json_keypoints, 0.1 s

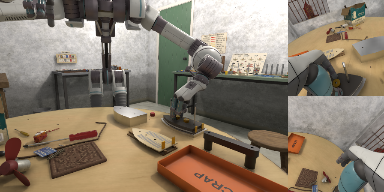R 613 -211 423, 0 0 -100, 100 0 0, 119, tips 21 -14 152, 30 130 154, 6 130 155. L 581 274 52, -22 -13 -97, -52 85 1, 16, tips 21 -33 153, 23 -84 155, 8 -54 91. Base. Camera 1236 -54 291, -95 25 -21, 25 97 0
{"right": {"points": [612.4, -210.8, 542.8, 543.0, -211.3, 422.8, 682.0, -211.3, 422.9], "thumb": [21.3, -13.6, 151.9], "index": [30.0, 129.6, 153.6], "middle": [5.7, 130.3, 154.5]}, "left": {"points": [607.1, 289.6, 167.8, 571.4, 289.4, 51.8, 590.1, 259.0, 51.6], "thumb": [21.1, -32.7, 153.1], "index": [22.8, -84.0, 154.6], "middle": [8.3, -53.8, 91.0]}, "base": [0.0, 0.0, 0.000]}

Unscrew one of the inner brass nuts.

{"right": {"points": [612.8, -211.4, 542.6, 543.4, -211.7, 422.6, 682.4, -211.7, 422.6]}, "left": {"points": [613.0, 274.4, 167.8, 579.6, 289.3, 52.2, 583.6, 253.8, 52.0], "thumb": [21.2, -32.5, 153.2], "index": [22.6, -83.8, 154.5], "middle": [8.4, -54.6, 92.6]}, "base": [0.1, 0.0, 0.000]}
